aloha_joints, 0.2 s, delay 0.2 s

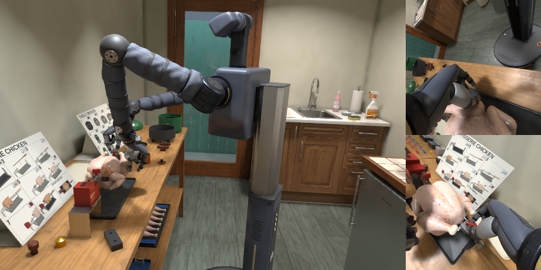R joints 77 -3 -92 62 84 -43 17, 544 210 174, -21 16 -97, 61 79 0, 0, tips 15 38 124, 16 55 125, 7 45 63, -10 43 56, -22 42 51. L joints -54 144 8 119 -12 14 58, 391 240 130, 22 15 -96, 28 94 21, 15, tips 12 -25 125, 15 -65 126, 6 -44 74, -10 -40 66, -21 -39 60. Torso joints 826. Base. Camera -395 1114 613, 45 -85 -27, -88 -48 4
[-0.950, 2.511, 0.147, 2.085, -0.209, 0.236, 1.007, 0.15, 0.012, -0.025, 0.125, 0.015, -0.065, 0.126, 0.006, -0.044, 0.074, -0.010, -0.040, 0.066, -0.021, -0.039, 0.060, 1.347, -0.060, -1.613, 1.076, 1.471, -0.756, 0.290, 0.00, 0.015, 0.038, 0.124, 0.016, 0.055, 0.125, 0.007, 0.045, 0.063, -0.010, 0.043, 0.056, -0.022, 0.042, 0.051, 0.826, 0.000, 0.000, 0.000]

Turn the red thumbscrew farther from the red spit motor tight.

[-0.957, 2.495, 0.156, 2.051, -0.206, 0.264, 1.000, 0.14, 0.013, -0.027, 0.125, 0.015, -0.066, 0.126, 0.006, -0.044, 0.074, -0.010, -0.040, 0.065, -0.021, -0.039, 0.060, 1.346, -0.063, -1.611, 1.069, 1.474, -0.756, 0.283, 0.00, 0.016, 0.050, 0.120, 0.018, 0.044, 0.121, 0.007, 0.045, 0.063, -0.010, 0.043, 0.056, -0.022, 0.042, 0.051, 0.826, 0.000, 0.000, 0.000]
